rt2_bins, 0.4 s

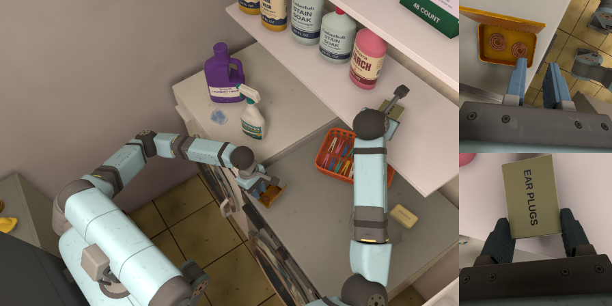R 834 -133 408, 68 13 -72, 19 -98 0, 60. L 547 82 92, 3 -32 -95, -100 -9 0, 24. Camera 172 -400 1275, 29 47 -83, 75 -65 -11

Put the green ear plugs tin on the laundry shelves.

0 128 128 113 128 128 128 119 128 125 92 128 128 128 190
